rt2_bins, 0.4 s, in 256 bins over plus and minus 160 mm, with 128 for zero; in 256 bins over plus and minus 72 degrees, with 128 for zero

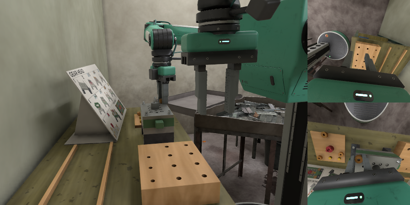R 467 -64 967, 0 0 -100, -24 97 0, 23. L 456 329 1044, 0 0 -100, 100 -7 0, 39. Camera 617 655 1141, -15 -96 -24, -99 17 -4

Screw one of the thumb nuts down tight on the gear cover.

0 127 127 128 127 129 167 255 128 128 128 128 128 128 166
